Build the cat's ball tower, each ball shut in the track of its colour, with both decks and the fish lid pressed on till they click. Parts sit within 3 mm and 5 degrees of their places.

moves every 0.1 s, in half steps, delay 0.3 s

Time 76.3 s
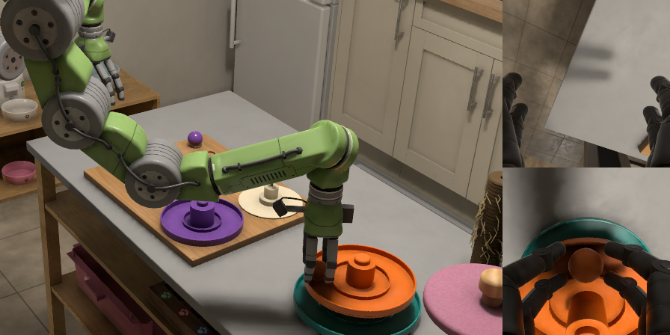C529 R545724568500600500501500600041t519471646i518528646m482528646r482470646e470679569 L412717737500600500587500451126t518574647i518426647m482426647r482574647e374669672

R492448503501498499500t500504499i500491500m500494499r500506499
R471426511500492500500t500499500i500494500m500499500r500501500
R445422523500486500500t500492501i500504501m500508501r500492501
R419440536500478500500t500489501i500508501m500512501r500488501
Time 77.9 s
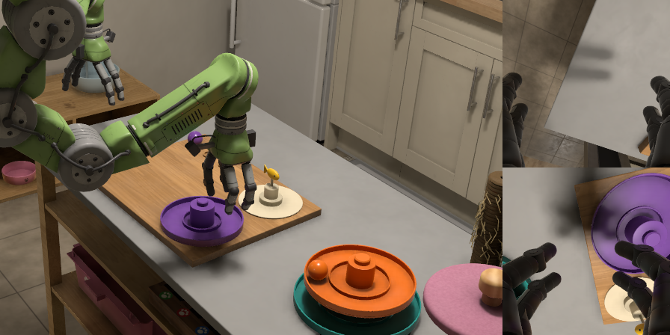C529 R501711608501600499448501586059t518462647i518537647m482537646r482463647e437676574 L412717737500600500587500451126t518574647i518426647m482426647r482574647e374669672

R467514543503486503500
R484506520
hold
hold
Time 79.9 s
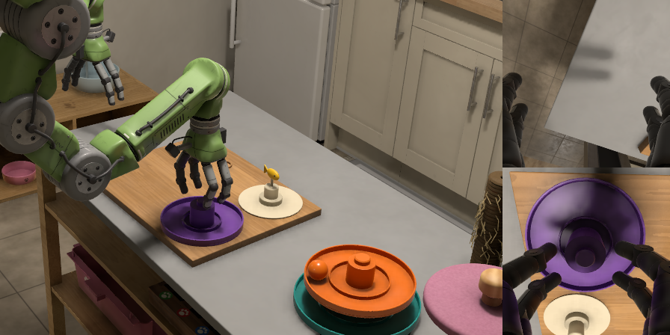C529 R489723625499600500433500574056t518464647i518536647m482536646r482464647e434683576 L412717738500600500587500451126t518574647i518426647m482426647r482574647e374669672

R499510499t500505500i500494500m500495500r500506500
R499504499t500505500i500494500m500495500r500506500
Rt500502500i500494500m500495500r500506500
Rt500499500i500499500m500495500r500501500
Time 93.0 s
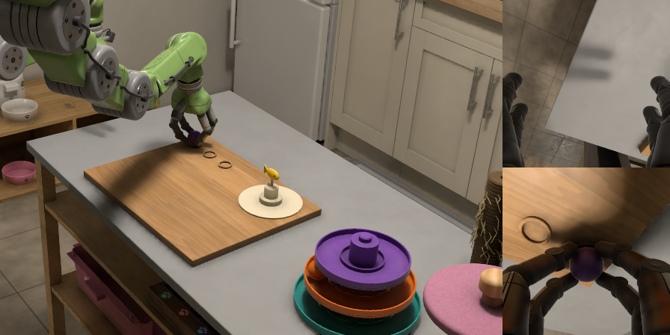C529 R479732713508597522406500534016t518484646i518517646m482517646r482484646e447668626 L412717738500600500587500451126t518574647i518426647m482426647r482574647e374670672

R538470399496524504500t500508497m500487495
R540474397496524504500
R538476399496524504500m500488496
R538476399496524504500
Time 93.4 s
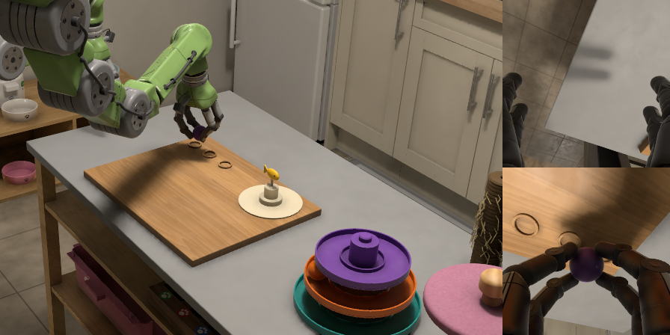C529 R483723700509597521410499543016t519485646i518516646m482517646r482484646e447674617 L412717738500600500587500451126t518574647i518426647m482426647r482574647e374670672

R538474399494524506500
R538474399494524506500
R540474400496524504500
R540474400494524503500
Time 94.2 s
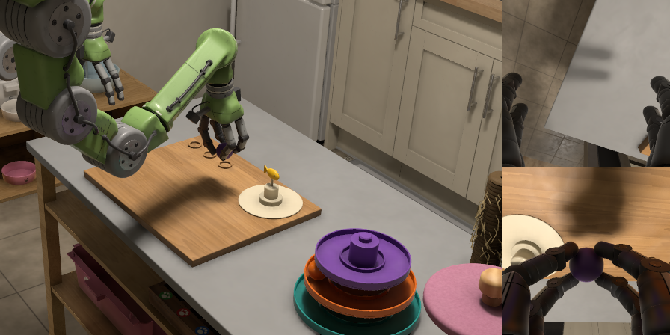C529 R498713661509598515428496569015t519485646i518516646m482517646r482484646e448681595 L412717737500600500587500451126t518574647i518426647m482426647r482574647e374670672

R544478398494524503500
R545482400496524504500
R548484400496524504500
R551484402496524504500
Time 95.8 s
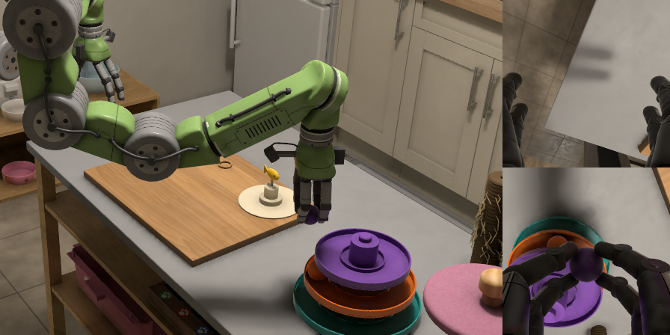C529 R542702578501600502491498600015t519485646i518516646m482517646r482484646e470668572 L412717737500600500587500451126t518574647i518426647m482426647r482574647e374670672

hold
hold
hold
hold
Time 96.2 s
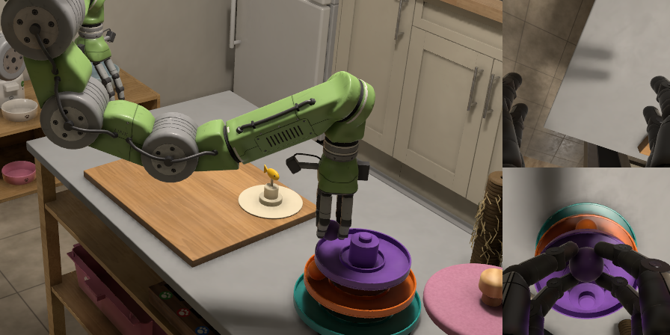C529 R550702568500600500501500600015t519485646i518516646m482517646r482484646e477665568 L412717737500600500587500451126t518574647i518426647m482426647r482574647e374670672

hold
R496500502
hold
R496498502
hold
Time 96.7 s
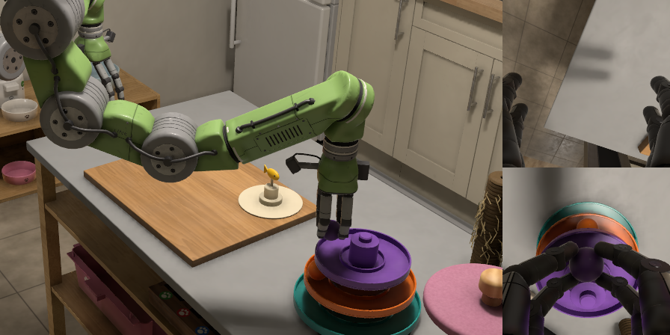C529 R550702568500600500501500600015t519485646i518516646m482517646r482484646e477665568 L412717737500600500587500451126t518574647i518426647m482426647r482574647e374670672

hold
hold
R497510500
R497524500e497510503
R496534499e494514500
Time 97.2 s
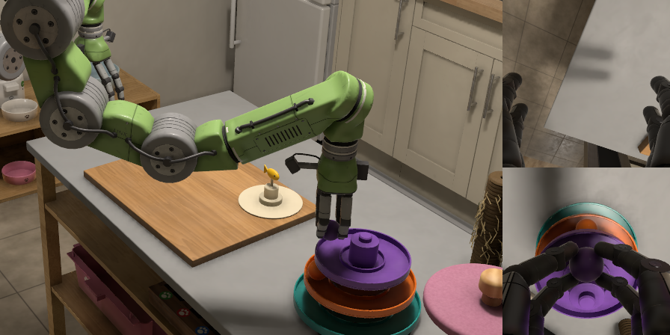C529 R549702568500600500501500600015t519485646i518516646m482517646r482484646e477666568 L412717737500600500587500451126t518574647i518426647m482426647r482574647e374670672

R496534499
R496530499
R499520499t499505498i500491497m500491497r500510497
R499512499t500502499i500497499m500497499r500504499
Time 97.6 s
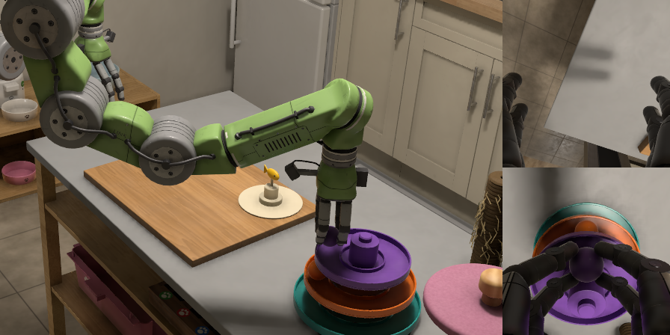C529 R549706568500600500501500600015t519485646i518516646m482517646r482484646e476667569 L412717737500600500587500451126t518574647i518426647m482426647r482574647e374669672

R497506500t500499500i500501500m500501500r500499500
R497502500t500499500i500501500m500501500
R497502500t500498500i500502500m500502500r500498500
Rt500498500i500503500m500502500r500498500
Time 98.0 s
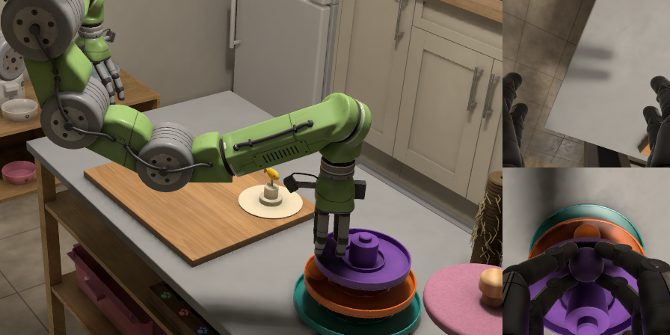C529 R549712568500600500501500600016t519484646i518516646m482517646r482483647e475670568 L412717737500600500587500451126t518574647i518426647m482426647r482574647e374670672

Rt500494500i500507500m500506500r500494499
Rt499487500i500513500m500510500r500488499
Rt499486501i500514501
Rt499488500i500513501m500505500r500494500
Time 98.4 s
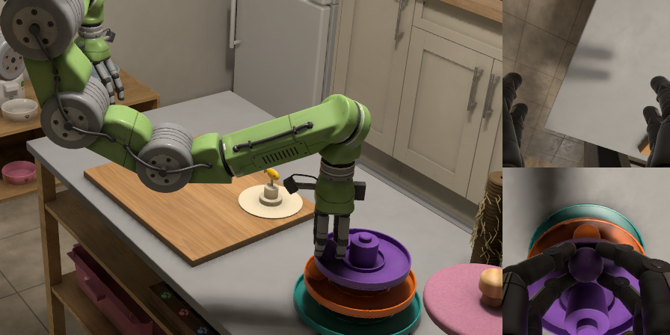C529 R549712568500600500501500600019t519482646i518518646m482519646r482481647e475671568 L412717737500600500587500451126t518574647i518426647m482426647r482574647e374670672

Rt500493500i500510501r500499500
R497492500t500495500i500507501r500499500
R497472500t500504500i500496500m500495499r500505499
R497450509500498500500t500506500i500492499
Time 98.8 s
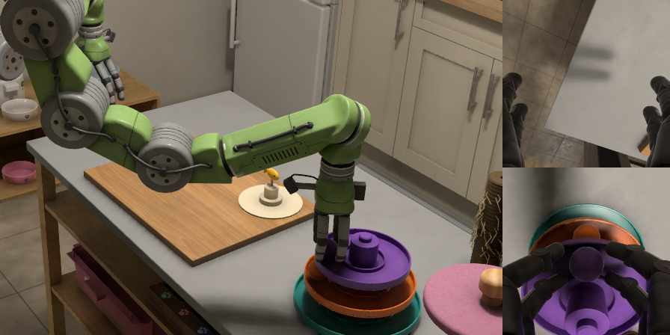C529 R549712568500600500501500600041t518470646i518528646m482528646r482471646e475671568 L412717737500600500587500451126t518574647i518426647m482426647r482574647e374670672

R499428527500494500500t500502500i500497500m500501500r500500501
R499426554500488500500t500494500i500507500m500510501r500491501
R499446582500482500500t500491501i500511501m500514501r500488501
R498472600500478500500r500490500
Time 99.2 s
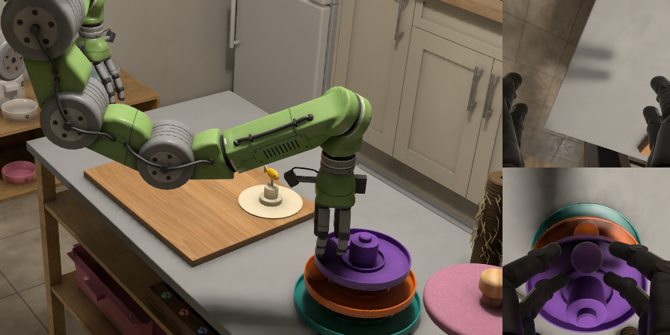C529 R549709568500600500501500600048t518467646i518531646m482526646r482472646e476668569 L412717737500600500587500451126t518574647i518426647m482426647r482574647e374670672

R494486608500476500500t500497500
R489496608501474501500i500502500
R479506604501474501500
R469514603501474499500
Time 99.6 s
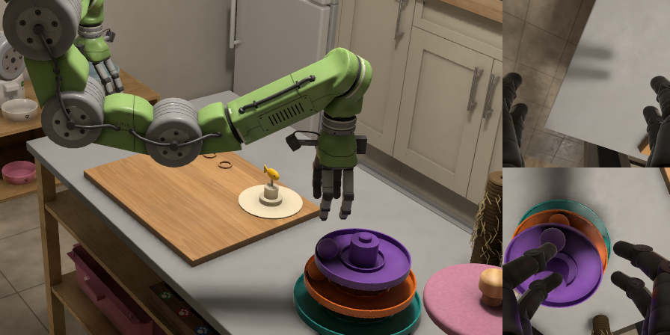C529 R550696584500600500488500599059t518462647i518537647m482537647r482463647e478661575 L412717737500600500587500451126t518574647i518426647m482426647r482574647e374670672

R460520597501476499500
R453526593501476499500
R452530592501476501500
R452532592501476501500
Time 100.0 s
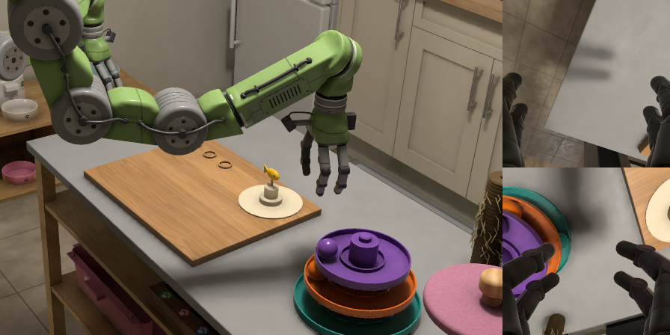C529 R547698607500600500470500595062t518461646i518539647m482539646r482461646e477661585 L412717737500600500587500451126t518574647i518426647m482426647r482574647e374670672

R452530592503476500500
R450530590501478499500
R453528588501478499500
R458526579500480500500
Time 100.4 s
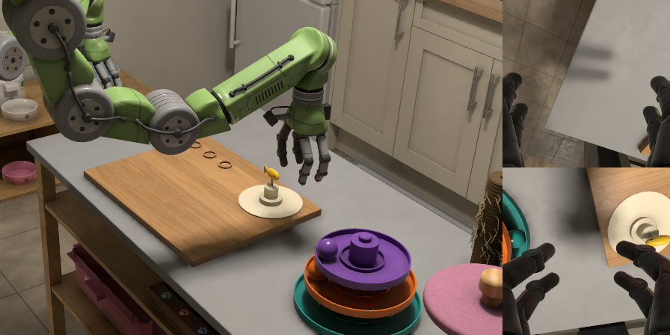C529 R537704627500600500454500589062t518461646i518539647m482539646r482461646e472666593 L412717737500600500587500451126t518574647i518426647m482426647r482574647e374670672

R468520560501484501500
R477512539503490500500
hold
R496498502501498499500
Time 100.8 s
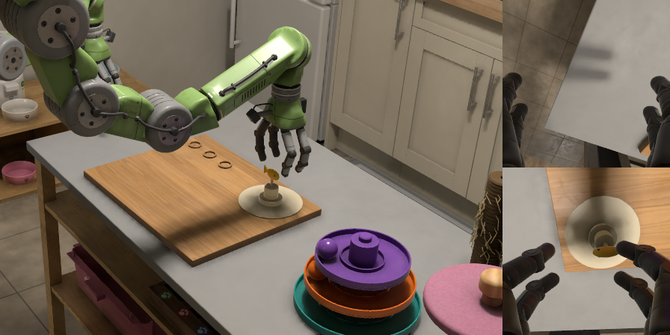C529 R529710644500600500442500581062t518461646i518539647m482539646r482461646e469669601 L412717737500600500587500451126t518574647i518426647m482426647r482574647e374670672

R498498496
hold
hold
hold
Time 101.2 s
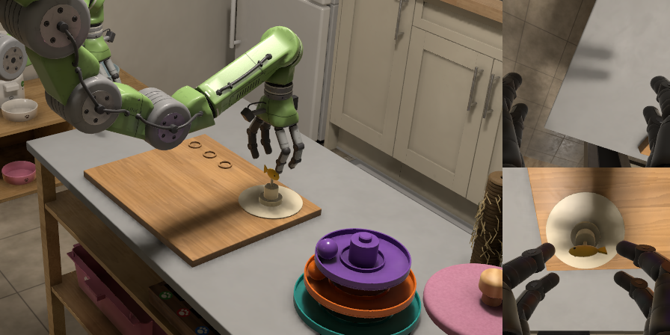C529 R525712651500600500437500577062t518461646i518539647m482539646r482461646e467669603 L412717737500600500587500451126t518574647i518426647m482426647r482574647e374670672

R500498497
hold
R498498496
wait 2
R499516499
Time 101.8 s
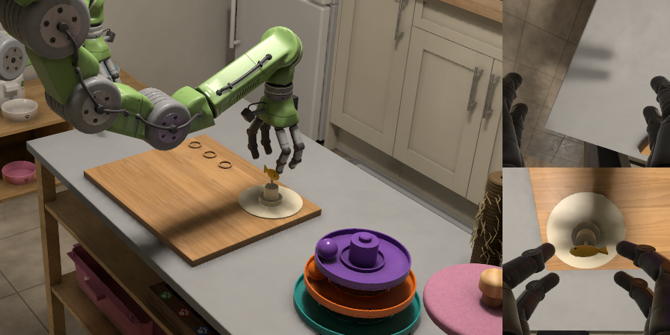C529 R525712651500600500436500577062t518461646i518539647m482539646r482461646e467669603 L412717737500600500587500451126t518574647i518426647m482426647r482574647e374670672

R499536499
R499556499
R499566499t500503500i500497500m500497500r500503500
R499566499t500505500i500495500m500495500r500505500
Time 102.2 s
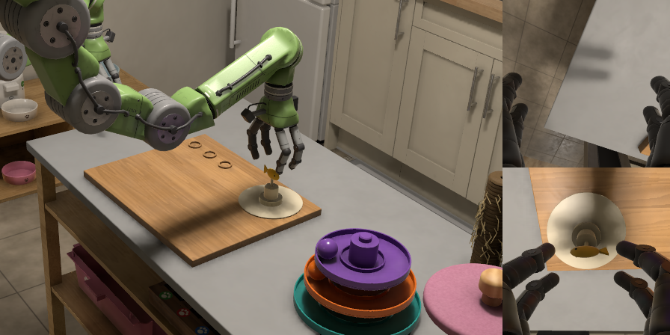C529 R525712650501600500436500577062t518461646i518539647m482539646r482461646e467670603 L412717737500600500587500451126t518574647i518426647m482426647r482574647e374670672

R499556499t500505500i500495500m500495500
R499544499t500505500i500495500m500495500r500505500
R497534497t500505500i500495500m500495500r500505500
R497522497t500505500i500495500m500495500r500505500
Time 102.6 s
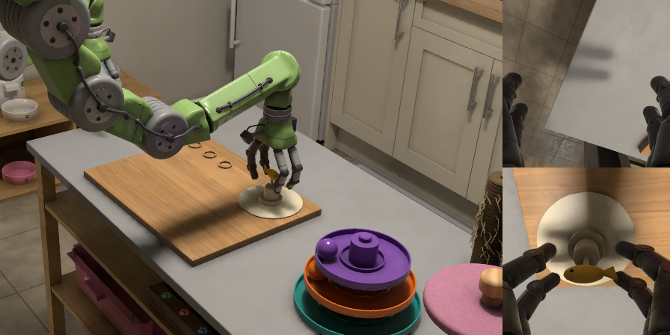C529 R526726650500600500436500577057t518463646i518537647m482537647r482463646e466674602 L412717737500600500587500451126t518574647i518426647m482426647r482574647e374670672

R499514499t500505500i500495500m500495500r500505500
R499508499t500505500i500495500m500495500r500505500
R499506499t500505500i500495500m500495500r500505500
Rt500499500i500495500m500495500r500505500
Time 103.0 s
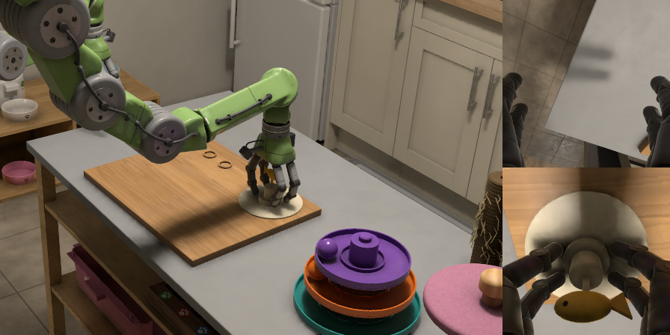C529 R525734650500600500436500577047t518469646i518532647m482532647r482468646e466675601 L412717737500600500587500451126t518574647i518426647m482426647r482574647e374670672

Rt500499500m500495500r500501500
Ri500494500m500499500
hold
Ri500494500m500501500
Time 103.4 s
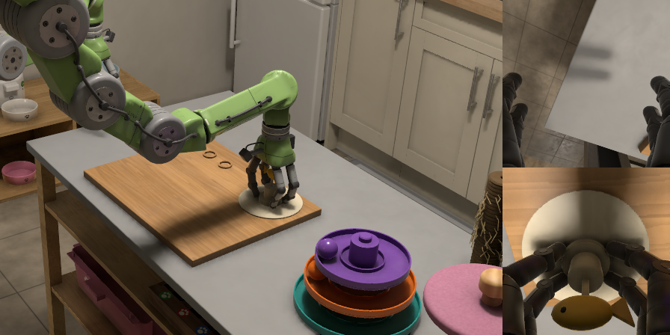C529 R525735651500600500436500577040t518472647i518528647m482526647r482473647e466675601 L412717737500600500587500451126t518574647i518426647m482426647r482574647e374670672

hold
R500502494r500501500
R503482491i500493500
R509460484500504500500t500507498i500490497m500491497r500509498
R526438464500510500500t500521493i500472488m500471489r500529489
R544428442500516500500t500533485i500457475m500457476r500545476
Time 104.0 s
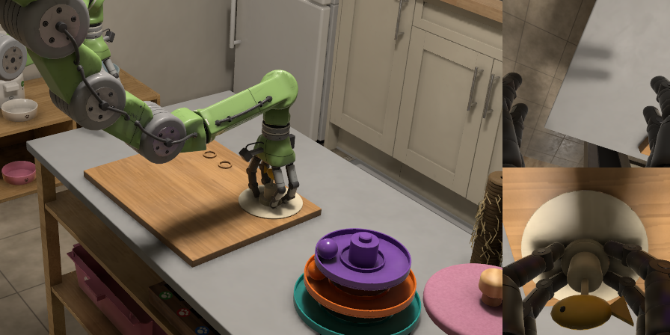C529 R525735650500600500436500577039t518471647i518525647m482526647r482472647e466675601 L412717737500600500587500451126t518574647i518426647m482426647r482574647e374670672

R553426429500520500500t500536482i500453470m500455472r500549471
R556426426500522500500t499534483i500454471m500456473
R557428425497524500500t499533484r500547472
R559430423497524500500
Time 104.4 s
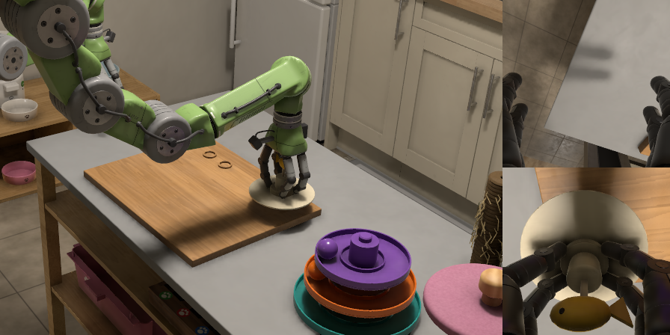C529 R532723642500600501443499582032t519474646i518523646m482521645r482475646e468674599 L412717737500600500587500451126t518574647i518426647m482426647r482574647e374670672

R554434419499522501500
R551438414500522500500
R550448407500524500500
R546456403499524501500
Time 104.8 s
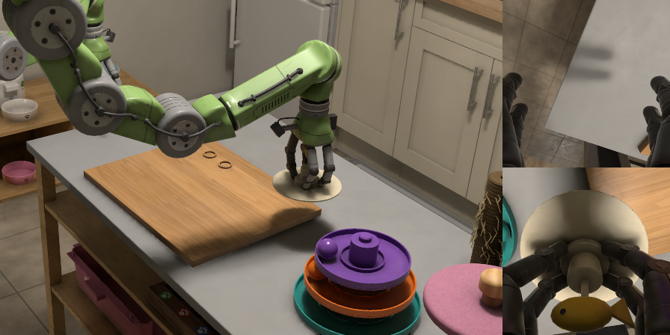C529 R543710628500600500456500590032t520475645i518523646m482521645r482475646e476668594 L412717737500600500587500451126t518574647i518426647m482426647r482574647e374670672

R541464398499524501500e529464461 Le503502503
R538470396499522499500e526470458
R534482392499522499500e524482457
R531488389499522499500e524488454
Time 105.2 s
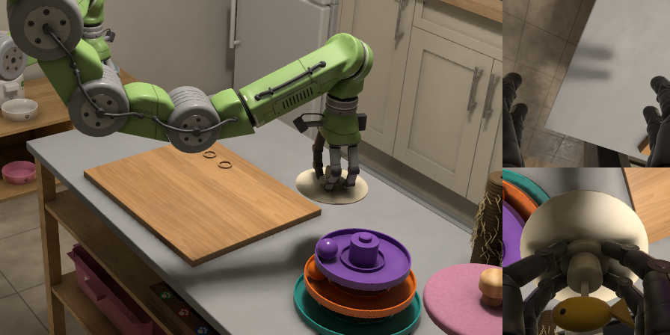C529 R553700610500600501471499596032t520475645i518523646m482521645r482475646e483661587 L412717737500600500587500451126t518574647i518426647m482426647r482574647e374670672

R528492389500522500500e523490450
R524496396500520500500e520488456
R518498417499516499500
R511496442499512499500
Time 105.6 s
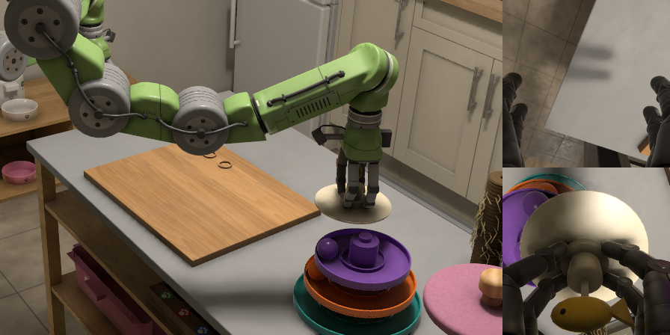C529 R562695584500600500489500599032t520475645i518523646m482521645r482475646e488656577 L412717737500600500587500451126t518574647i518426647m482426647r482574647e374670672

R502496472
hold
R497498500
R497498500
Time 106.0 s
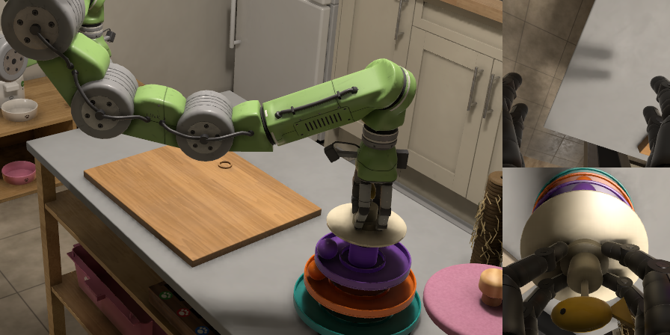C529 R566695568500600501500499600032t520475645i518523646m482521645r482475646e491654569 L412717737500600500587500451126t518574647i518426647m482426647r482574647e374670672

R497500500
R496512502
R497524503
R497524503i501454471m501456473r501547472
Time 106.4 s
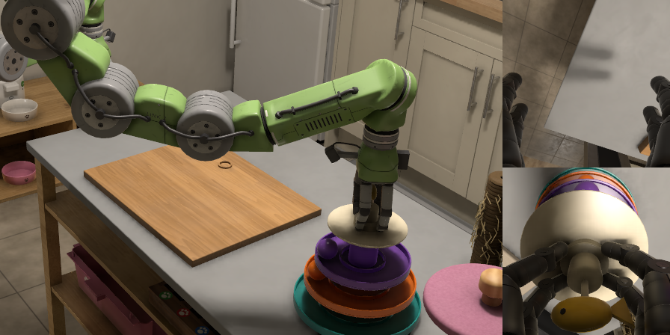C529 R566695568500600500500500600032t520475645i518523646m482521645r482475646e492654568 L412717737500600500587500451126t518574647i518426647m482426647r482574647e374670672

R499516501i501454471m501456473r501547472
R497514500i501454471m501456473r501547472
R496516499i501454471m501456473r501547472
R496522499i501454471m501456473r501547472
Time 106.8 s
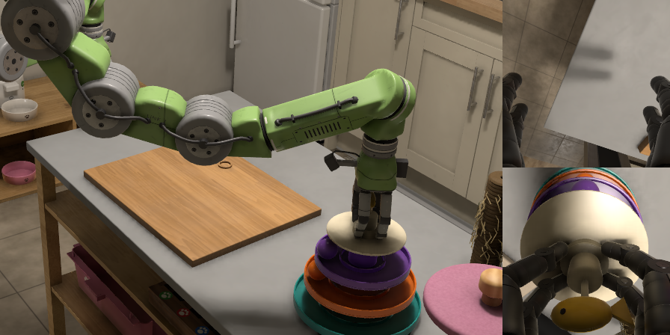C529 R566700569500600500500500600032t520475645i518523646m482521645r482475646e491656568 L412717737500600500587500451126t518574647i518426647m482426647r482574647e374670672

R496532499t498532485i501454471m502456473r502547472
R497536500i502454472m502456474r502546473
R497546500t499533484m500456473
R499546499
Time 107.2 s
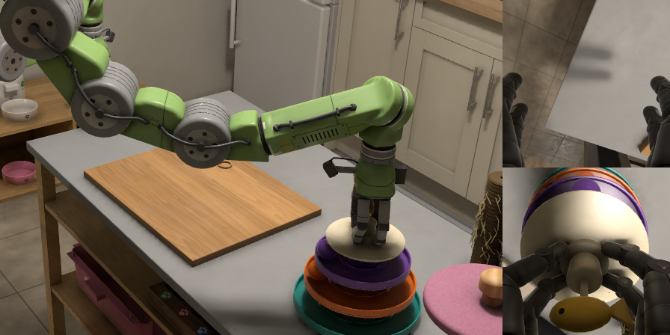C529 R566703569501600500500500600032t520475645i518523646m482521645r482475645e491658568 L412717737500600500587500451126t518574647i518426647m482426647r482574647e374670672

R499544499
R499530499
R499514499
R499500499
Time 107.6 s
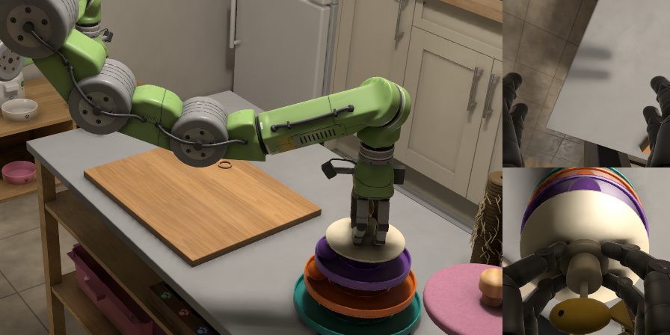C529 R566703569502600500500500600032t520475645i518523645m482521645r482475645e491658568 L411717737500600500587499451126t518574647i518426647m482426647r482574647e374670672

R499488499
R497486500
hold
hold
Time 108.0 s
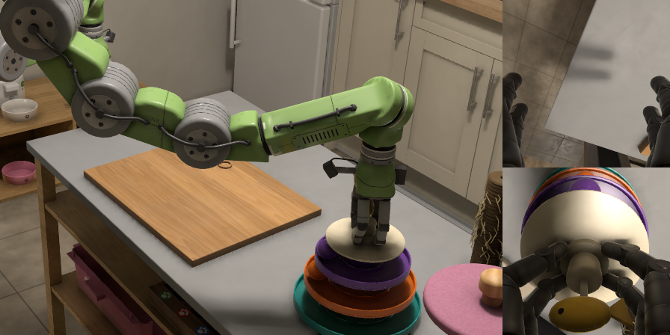C529 R566703569500600500500500600032t520475645i518523645m482521645r482476645e491658568 L412717737500600500587500451126t518574647i518426647m482426647r482574647e374670672

hold
R497492500t499526490i500463482m500465483r500537483
R497496500t499509497i500486496m500487496r500514496
R497494500t500499500i500500501m500500501r500500501
R497490500t500499500i500501500m500501500r500499500
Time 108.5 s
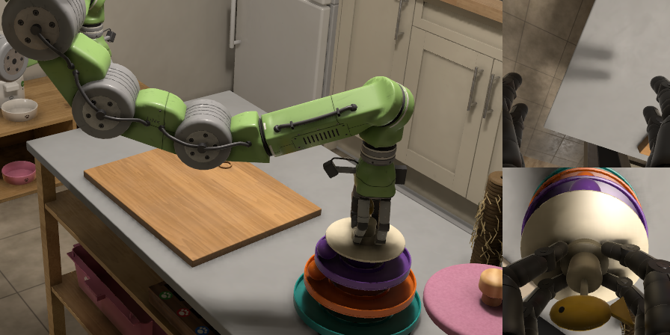C529 R566703569500600500500500600032t520475645i518523646m482521645r482476645e491658568 L412717737500600500587500451126t518574647i518426647m482426647r482574647e374670672

R499476499t500499499i500501499m500501499r500499499
R499456499t500499499i500501499m500501499r500499499
R496432499t500495500i500506500m500507500r500495500
R493416499t499496501m500507501r500496500
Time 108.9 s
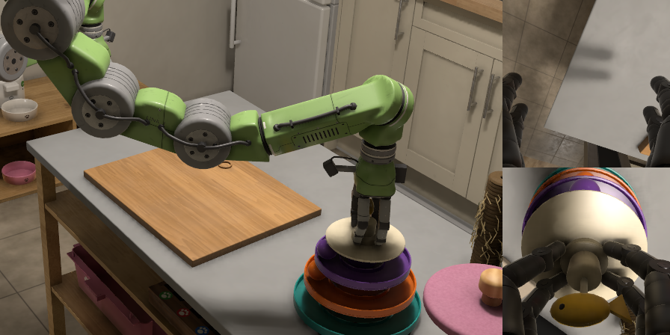C529 R566702569500600500500500600037t520472646i518525647m482524646r482472647e491658568 L412717737500600500587500451126t518574647i518426647m482426647r482574647e374670672

R483406500t499491501i500510500m500512501r500492500
R469414501t499487501i500513500m500514501r500488500
R439442500t499483501i500517500m500518501r500484501
R412474500t499487500i500515500m500515500r500485500
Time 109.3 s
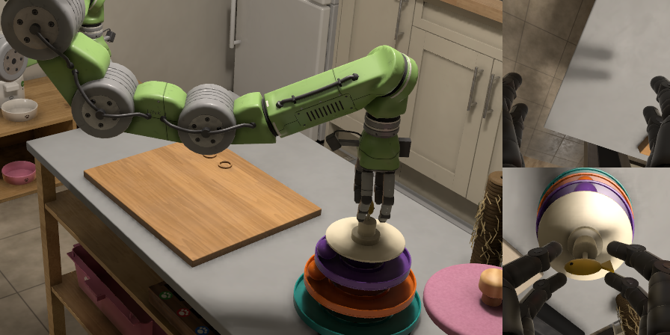C529 R566690568501600500500500600045t520469645i518529646m482528646r482470646e492651568 L412717737500600500587500451126t518574647i518426647m482426647r482574647e374670672

R397492498
R402496498t500498500r500495500
R424498499
R449500499
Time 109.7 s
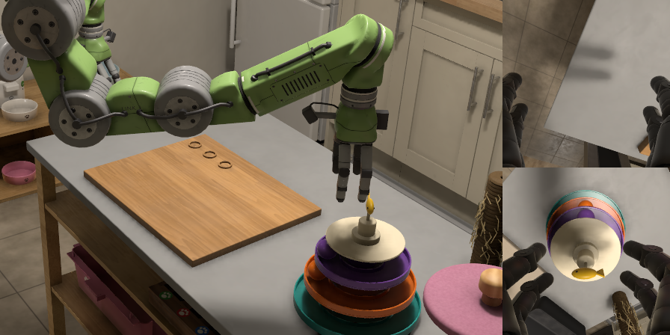C529 R553677569502600500500500600081t518450646i518548647m482548647r482452647e482643568 L412717737500600500587500451126t518574647i518426647m482426647r482574647e374670672

R473502499
hold
hold
hold
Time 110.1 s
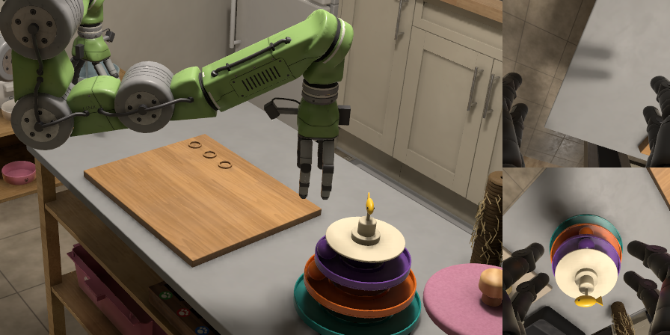C529 R539676569501600500500500600085t519449646i518550646m482550646r482449647e467643569 L412717737500600500587500451126t518574647i518426647m482426647r482574647e374670672

hold
hold
hold
R494498500
hold
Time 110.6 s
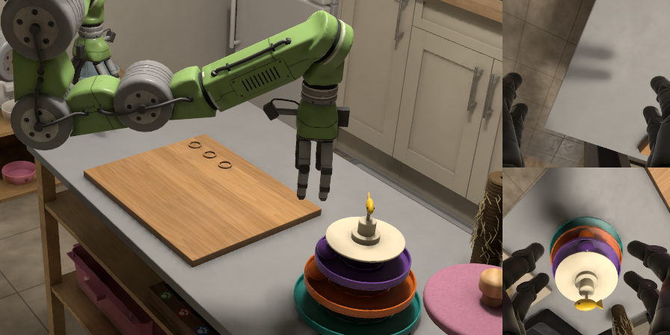C529 R538677569500600500500500600085t519449646i518550646m482550646r482449647e466642568 L412717737500600500587500451126t518574647i518426647m482426647r482574647e374670672

hold
hold
R499498499
hold
